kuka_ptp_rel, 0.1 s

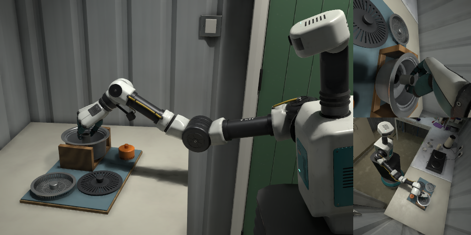R joints 76 17 54 25 -75 -66, 768 -386 105, 37 -36 -86, 69 72 0, 15, tips 15 25 124, 15 66 125, 6 45 62, -10 43 56, -22 41 51. Torso joints 188. Camera 418 806 669, 2 -93 -37, -100 -3 3

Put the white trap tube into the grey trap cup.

PTP_REL {A1 -0.58, A2 0.06, A3 0.18, A4 0.17, A5 0.39, A6 -0.08}
GRIP(0.2)
